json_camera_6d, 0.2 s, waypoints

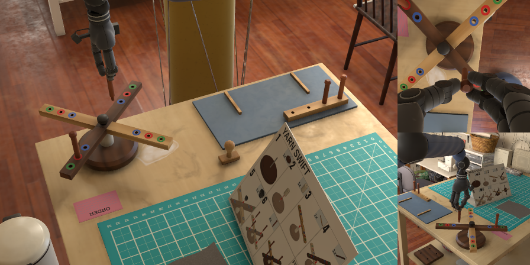R -266 -179 1672, 3 73 69, -40 -62 68, 8, tips 0 -16 175, 15 15 177, -15 15 177. Base. Camera 2163, -2 -73 -69
{"arm": {"position": [-0.266, -0.179, 1.672], "rotation": [-0.918, 0.290, -0.271, -0.396, -0.622, 0.675], "gripper": 0.008, "thumb": [0.000, -0.016, 0.175], "index": [0.015, 0.015, 0.177], "middle": [-0.015, 0.015, 0.177]}, "base": [0.000, 0.000, 0.000]}

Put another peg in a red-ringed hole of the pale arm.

{"arm": {"position": [-0.319, -0.173, 1.667], "rotation": [-0.919, 0.284, -0.275, -0.395, -0.623, 0.675], "gripper": 0.000, "thumb": [0.000, 0.000, 0.168], "index": [0.015, 0.003, 0.172], "middle": [-0.015, 0.002, 0.172]}, "base": [0.000, 0.000, 0.000]}
